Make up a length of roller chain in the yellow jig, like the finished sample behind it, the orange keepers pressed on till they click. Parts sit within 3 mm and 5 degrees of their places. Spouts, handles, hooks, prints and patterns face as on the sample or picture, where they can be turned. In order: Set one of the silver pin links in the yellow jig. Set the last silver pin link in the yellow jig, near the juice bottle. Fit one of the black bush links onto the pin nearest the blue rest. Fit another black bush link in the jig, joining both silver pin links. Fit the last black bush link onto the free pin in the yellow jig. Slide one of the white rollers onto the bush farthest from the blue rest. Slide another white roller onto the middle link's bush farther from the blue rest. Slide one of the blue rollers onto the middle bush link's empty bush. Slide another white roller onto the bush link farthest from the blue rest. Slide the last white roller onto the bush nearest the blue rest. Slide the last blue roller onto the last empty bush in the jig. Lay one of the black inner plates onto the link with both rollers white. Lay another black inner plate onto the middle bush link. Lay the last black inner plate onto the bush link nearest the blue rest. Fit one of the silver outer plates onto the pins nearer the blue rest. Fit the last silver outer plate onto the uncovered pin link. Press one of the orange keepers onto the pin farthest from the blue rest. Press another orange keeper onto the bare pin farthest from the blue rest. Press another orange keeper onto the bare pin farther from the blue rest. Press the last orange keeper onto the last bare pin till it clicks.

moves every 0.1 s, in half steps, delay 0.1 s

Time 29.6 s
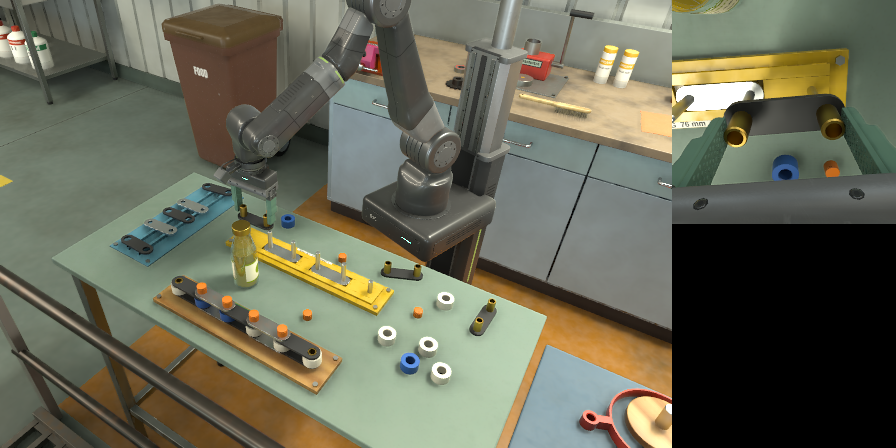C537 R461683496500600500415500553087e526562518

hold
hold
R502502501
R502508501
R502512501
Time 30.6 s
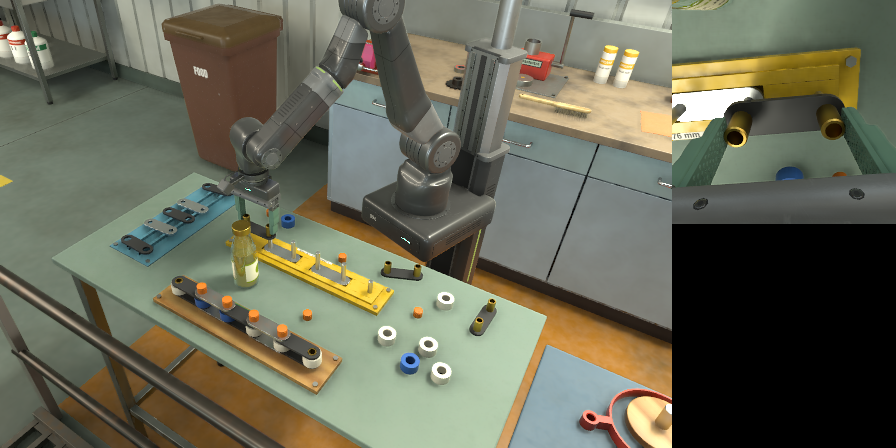C537 R461690496499600500415500553087e523564515

R502528501
R502526501
R502520501
R502512501
R502504501
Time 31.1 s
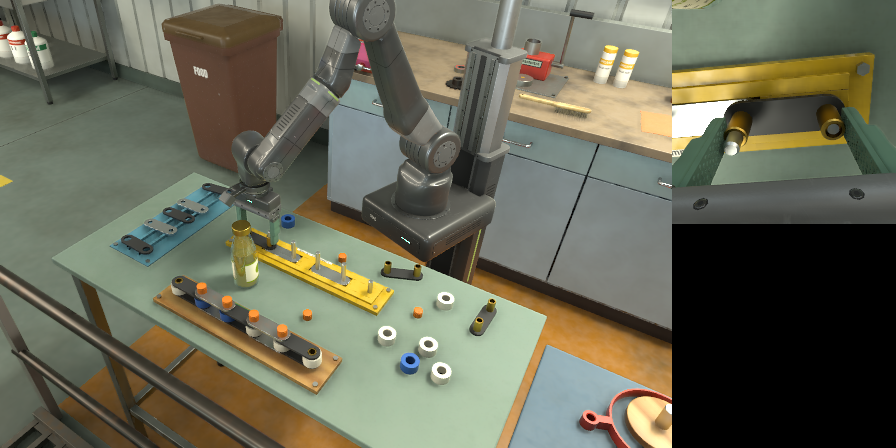C537 R461698496499600500415500553087e518567513

hold
R502500501500500500500
R503498500
R503500500500500500515
hold
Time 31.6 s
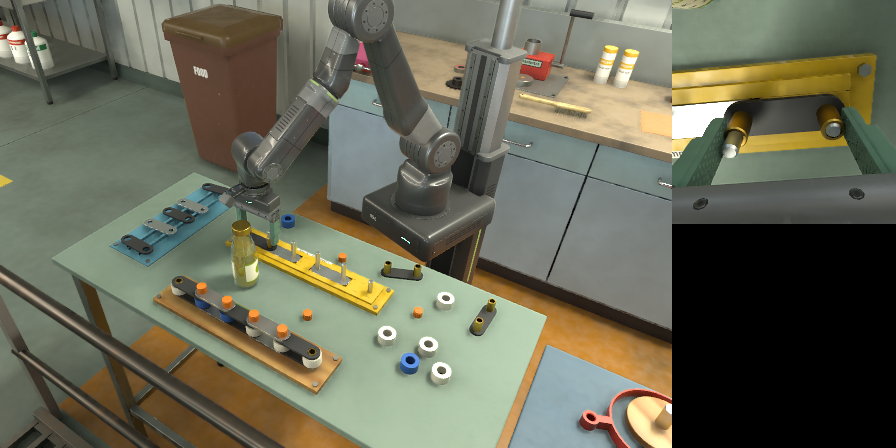C537 R461698496500600500415500553087e517568512

R502500501
hold
R502494501
R502476501
R506456499500498500500
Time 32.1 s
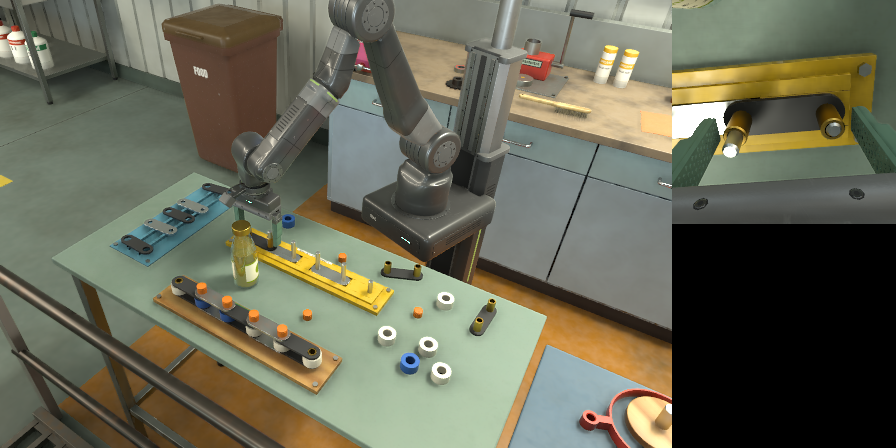C537 R461697496500600500415500553102e518567512

R528440489500486500500
R556438474500476500500
R580454465500470500500
R595476458500468500500
R600490455500468500500
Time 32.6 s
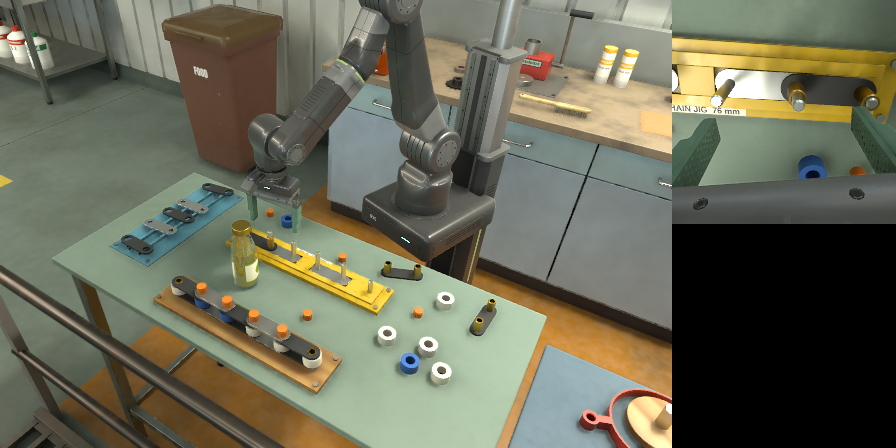C537 R475684490500600500407500536102e532560516

R602496456500468500500
R602500456498468499500
R602500456498468499500
R600500455501468498500
R600500455501468498500
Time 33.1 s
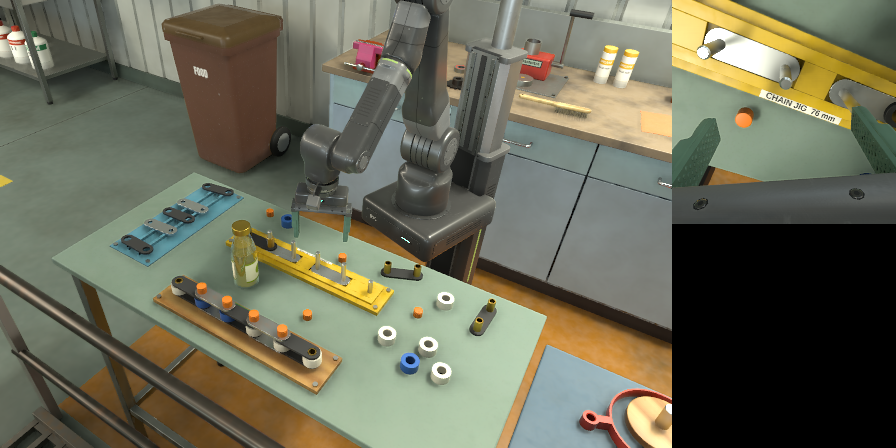C537 R505684476499600500400499504102e550555516

R600500455498468499500
R601500458498468499500
R601498458498468499500
R600498455498468499500
R600500452500468497500
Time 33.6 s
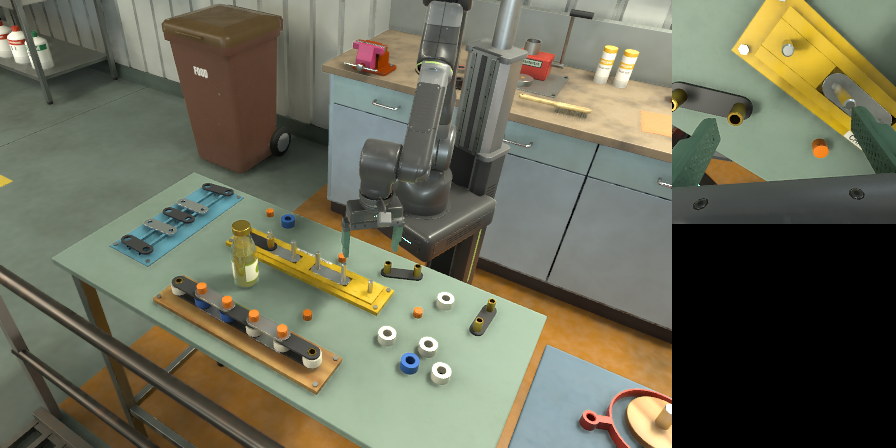C537 R533683464499600500404499473102e562553516

R600500452500468497500
R600500455498470499500
R600500455498470499500
R600500455501468498500
R600500455501468498500
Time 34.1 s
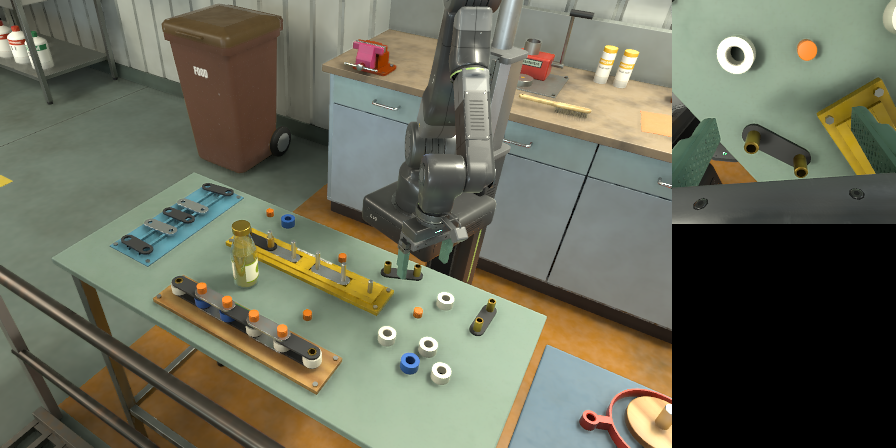C537 R560684452499600500416500446102e572555511

R600504455498468499500
R598512455498468499500
R591530458500468497500
R580546462500470497500
R551552475498478499500
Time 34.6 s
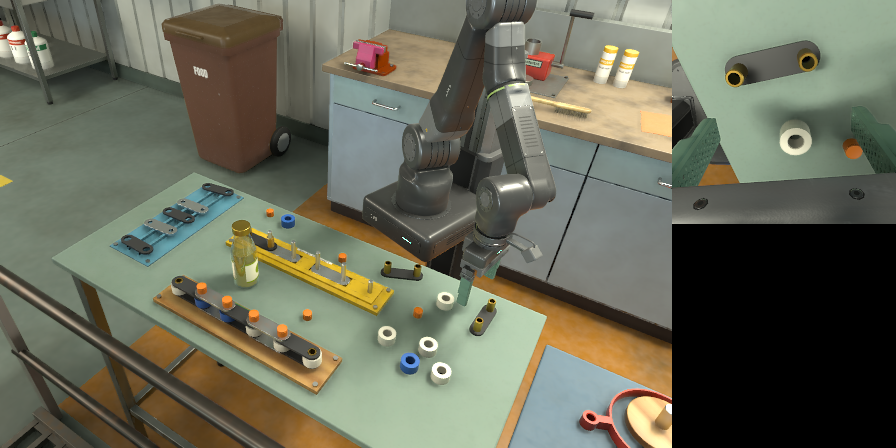C537 R586690440500600500436500423102e583560500

R523546489498486499500
R504526498500492497500
R500508500
R500500500500500500500
hold
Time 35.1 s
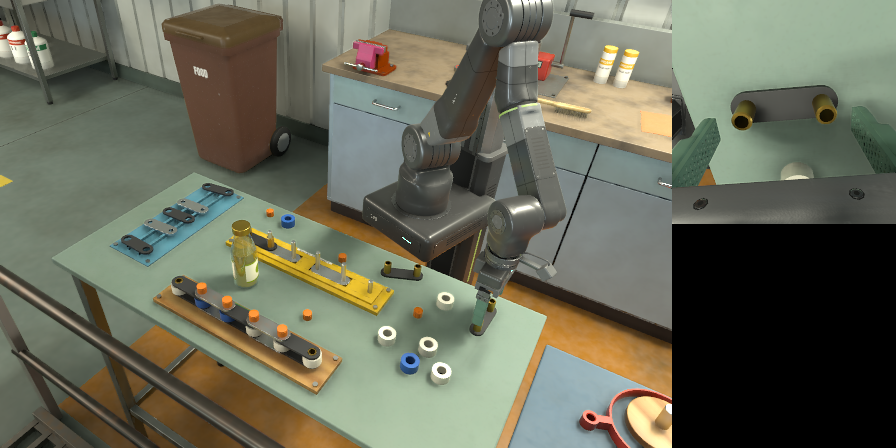C537 R589696439500600500441500419102e586563494

hold
hold
hold
R496498502
hold
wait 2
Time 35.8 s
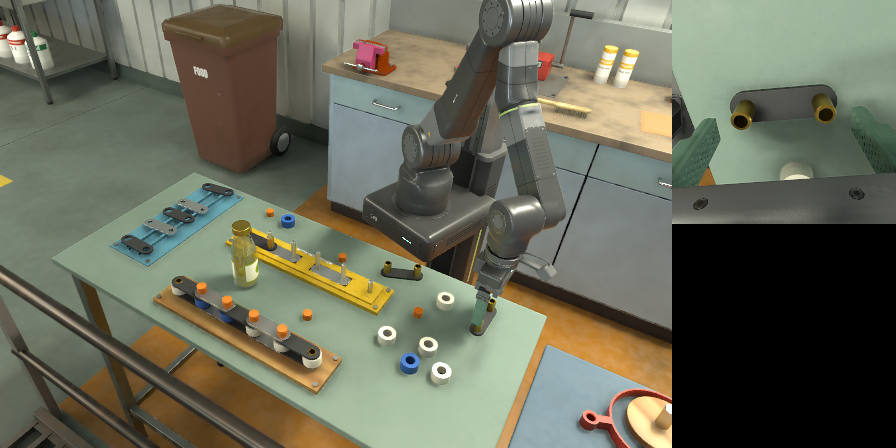C537 R589696439500600500441500419102e586563494

R499514502
R500526503
R500528503
R499524502
R498514503
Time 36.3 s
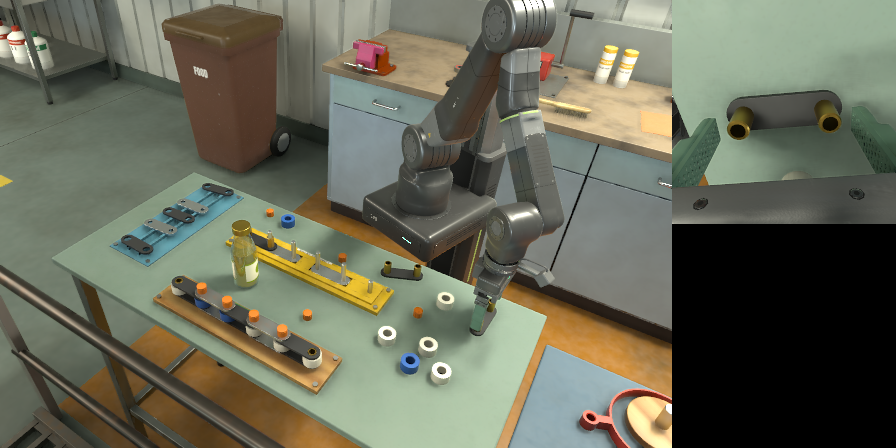C537 R589701439500600500441500419102e588566490

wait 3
R499500502500500500460
R499500502500500500460
R499498502500500500460
hold
hold
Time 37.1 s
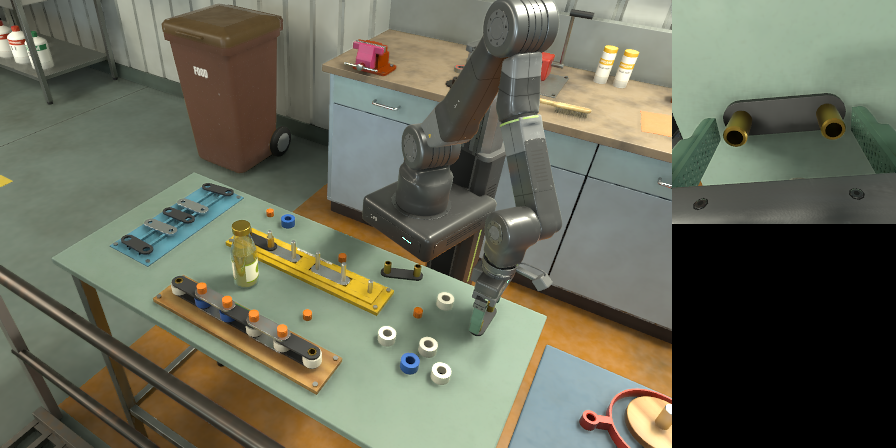C537 R589702439500600500441500419090e588566489

R499500502500500500490
R499496502500500500490
R499478502500502500490
R496456502500506500500
R485430507498518499500
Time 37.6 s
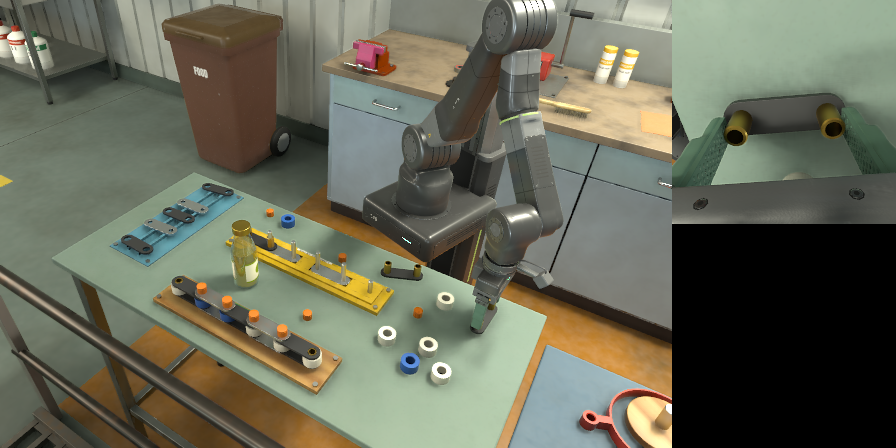C537 R589699439500600500440500420087e587565491

R472414511498530499500
R450418520500536500500
R433434527502538501500
R418456534502538501500
R411476536499538502500
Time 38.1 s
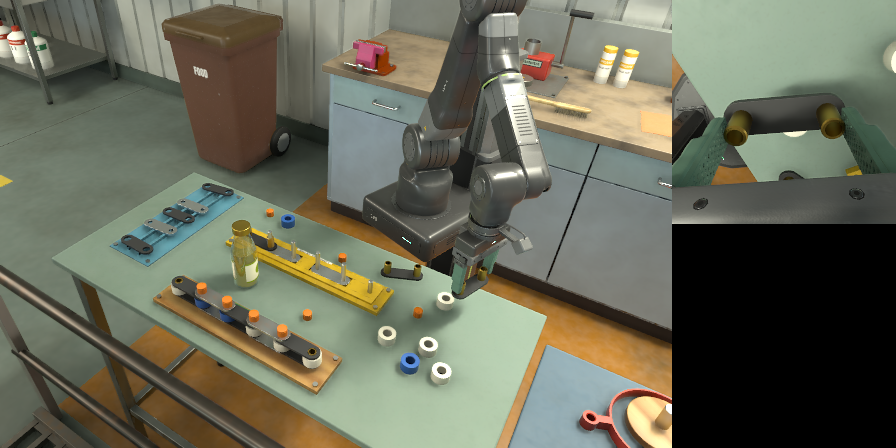C537 R576680444500600500419500441087e578556507

R407490538499538502500
R404498539500536500500
R404500539500536500500
R404500539502538501500
R404500539502538501500
